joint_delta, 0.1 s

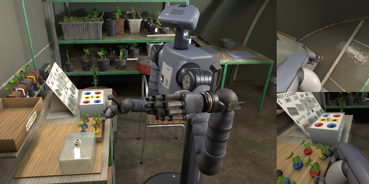R joints 4 1 -42 114 -55 -110 129, 452 -138 100, 68 -6 -73, -9 -100 0, 28, tips 15 17 124, 15 77 125, 6 43 74, -10 40 66, -21 39 59. L joints 9 39 72 132 73 -79 61, 360 487 529, 86 -49 -13, -50 -79 -36, 96, tips 15 12 123, 21 -106 124, 4 -106 125, -13 -107 122, -28 -104 102. Torso joints 761. Base. Camera 564 1028 828, -25 -87 -43, -96 27 0

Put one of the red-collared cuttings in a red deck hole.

R507504506466517519525500t500500500i500500500m500500500l500500499 B500500500
